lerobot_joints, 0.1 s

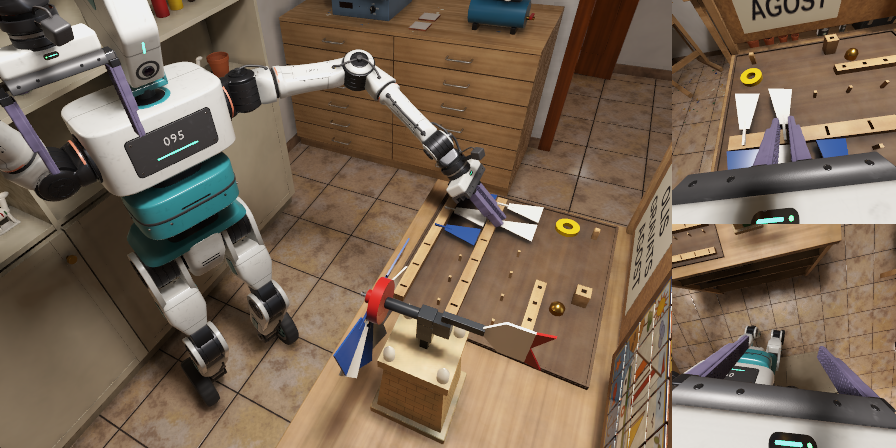R joints 166 23 -124 73 -27 115 -136, 331 -172 516, 0 0 -100, 0 -100 0, 128. L joints 93 66 -119 70 67 -26 46, 642 589 44, 67 23 -71, 33 -95 0, 15. Torso joints 376. Base. Camera 1049 -259 888, -58 44 -69, 66 75 -8
{"right_j1.pos": 165.6, "right_j2.pos": 22.9, "right_j3.pos": -123.5, "right_j4.pos": 73.3, "right_j5.pos": -27.3, "right_j6.pos": 115.3, "right_j7.pos": -136.4, "right_grip.pos": 100, "left_j1.pos": 92.9, "left_j2.pos": 65.6, "left_j3.pos": -119.4, "left_j4.pos": 69.7, "left_j5.pos": 67.2, "left_j6.pos": -26.2, "left_j7.pos": 45.9, "left_grip.pos": 12, "t1.pos": 376.4, "forward.pos": 0.0, "left.pos": 0.0, "turn_left.pos": 0.0}

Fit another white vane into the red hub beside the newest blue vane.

{"right_j1.pos": 165.6, "right_j2.pos": 22.9, "right_j3.pos": -123.5, "right_j4.pos": 73.3, "right_j5.pos": -27.3, "right_j6.pos": 115.3, "right_j7.pos": -136.4, "right_grip.pos": 100, "left_j1.pos": 92.9, "left_j2.pos": 65.6, "left_j3.pos": -119.4, "left_j4.pos": 69.7, "left_j5.pos": 67.2, "left_j6.pos": -26.3, "left_j7.pos": 45.8, "left_grip.pos": 0, "t1.pos": 376.4, "forward.pos": 0.1, "left.pos": 0.0, "turn_left.pos": 0.0}
